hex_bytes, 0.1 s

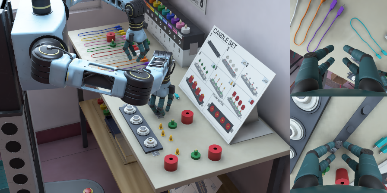R 64 992 1385, 0 100 1, 51 0 86, 17, tips 19 -16 131, 19 18 131, -19 15 131, -19 -17 131. L -37 904 1655, 0 100 0, 87 0 -49, 21, tips 19 19 131, 19 -19 131, -19 -19 131, -19 18 131. Base. Camera 1015, 0 56 83, 100 0 0

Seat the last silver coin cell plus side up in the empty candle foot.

800800800800800800FCB80081F7F58007C97F58007CD7F38008327F3800800800800800800CEF800800800800800800800800800800800800800800800
